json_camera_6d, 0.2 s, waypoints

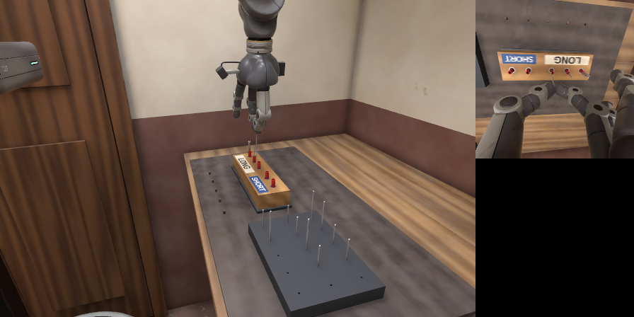R 49 -91 728, 0 87 50, -25 -48 84, 0, tips 0 -11 175, 30 95 176, 0 10 178, -30 96 176. Camera 397, -3 -92 -40
{"arm": {"position": [0.049, -0.091, 0.728], "rotation": [-0.968, 0.126, -0.216, -0.250, -0.483, 0.839], "gripper": 0.000, "thumb": [0.000, -0.011, 0.175], "index": [0.030, 0.095, 0.176], "middle": [0.000, 0.010, 0.178], "ring": [-0.030, 0.096, 0.176]}}

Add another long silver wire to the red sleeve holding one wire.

{"arm": {"position": [0.047, -0.095, 0.771], "rotation": [-0.967, 0.135, -0.215, -0.254, -0.486, 0.836], "gripper": 0.000, "thumb": [0.000, -0.005, 0.173], "index": [0.030, 0.095, 0.176], "middle": [0.000, 0.001, 0.174], "ring": [-0.030, 0.095, 0.176]}}
